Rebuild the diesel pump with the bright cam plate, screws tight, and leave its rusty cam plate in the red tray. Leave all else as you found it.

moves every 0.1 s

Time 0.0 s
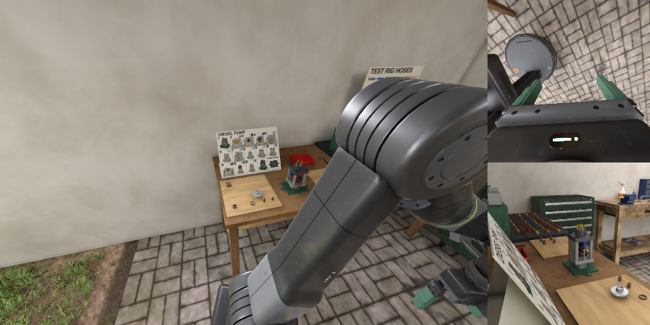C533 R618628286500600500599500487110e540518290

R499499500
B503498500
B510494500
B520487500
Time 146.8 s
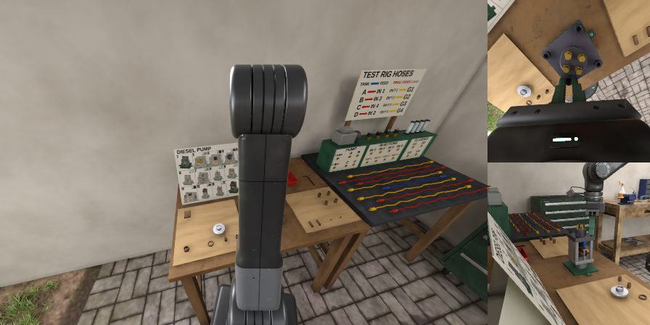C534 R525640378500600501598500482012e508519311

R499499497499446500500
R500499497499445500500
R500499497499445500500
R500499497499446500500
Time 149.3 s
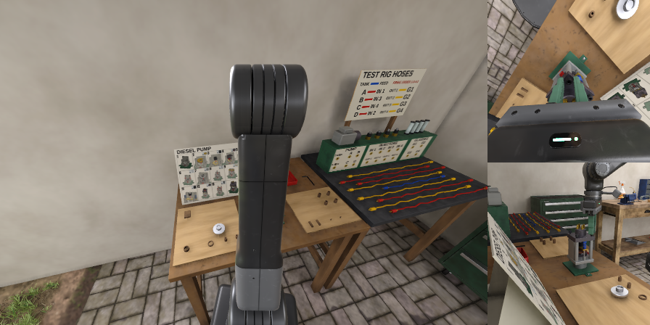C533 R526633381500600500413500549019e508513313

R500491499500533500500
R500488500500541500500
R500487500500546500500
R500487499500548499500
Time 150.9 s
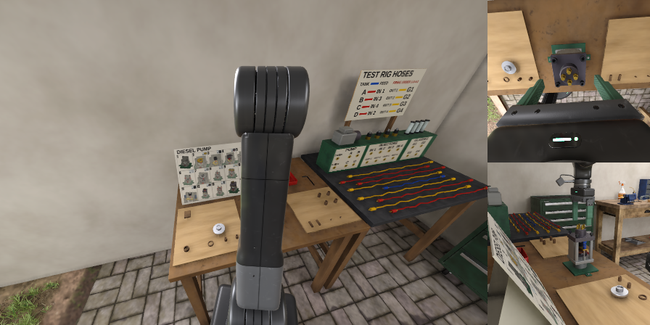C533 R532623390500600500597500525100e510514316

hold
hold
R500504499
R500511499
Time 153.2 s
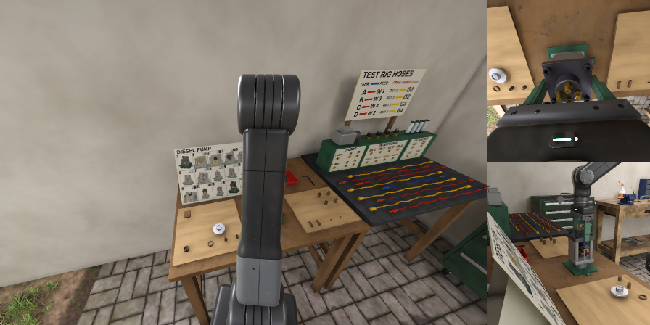C533 R532639390500600500597500524084e511518326

hold
hold
hold
hold
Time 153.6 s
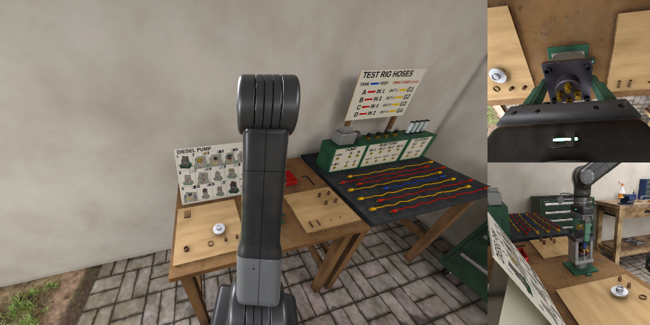C533 R531639390500600500597500524084e511518326

R500494500
R501488500
R501478499
R500471499
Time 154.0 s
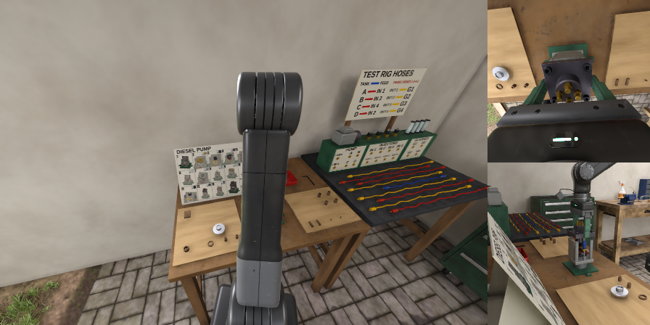C534 R531640387500600500597500525084e510522320

R499472499
R499480500
R500489500
hold
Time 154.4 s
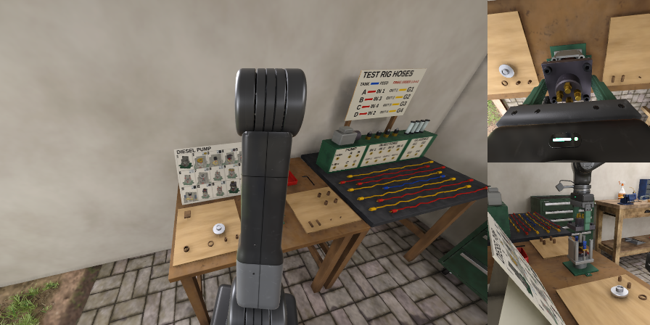C534 R531634388500600500597500525084e510521315

hold
hold
R504496501
R511496504
R521496509
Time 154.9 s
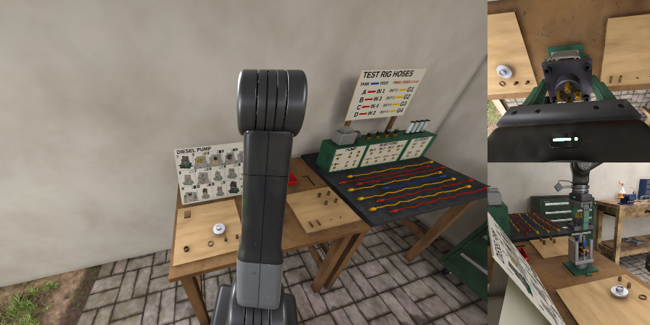C533 R535628392500600500597500524084e511515320

R530495514
R537495518
R542495520
R545495520
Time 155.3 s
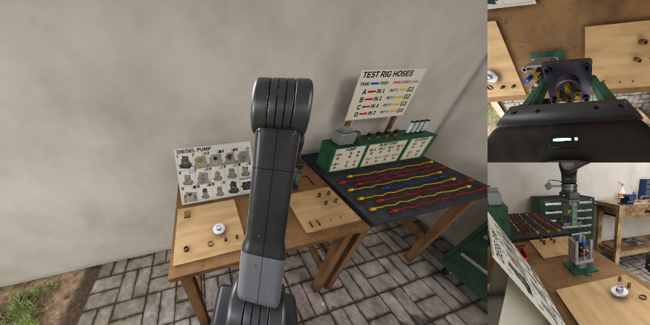C534 R549634397500600500597500525084e517525325

R545495520
R544497521
R542502520
R537513517
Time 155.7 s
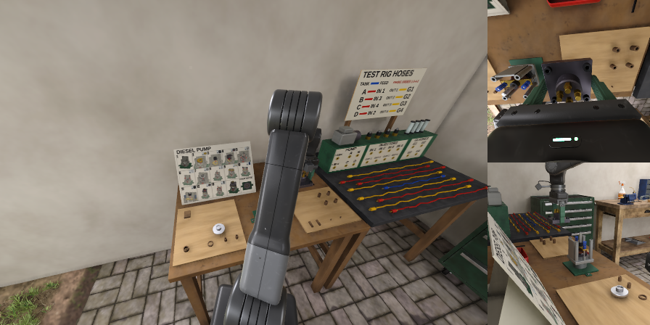C534 R571636407500600500597500525084e527532336

R531524514
R520535509
R509541504
R502543501
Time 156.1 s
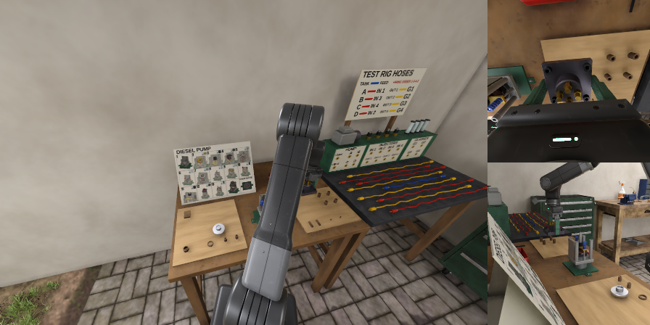C534 R579654411500600500597500525084e534541347

R499541499
R498536499
R498528499
R498520498
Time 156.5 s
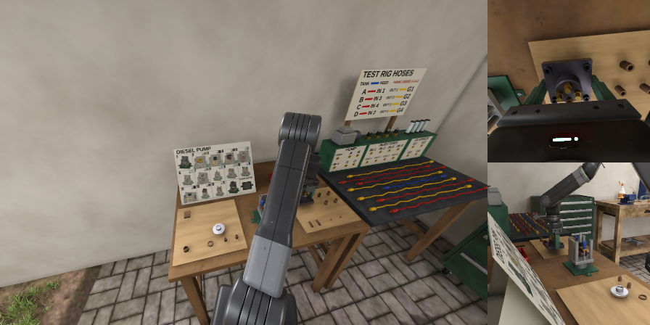C534 R579671411500600500597500525084e538549354

R498513498
R498507499
R498506500500500500518
R499503499
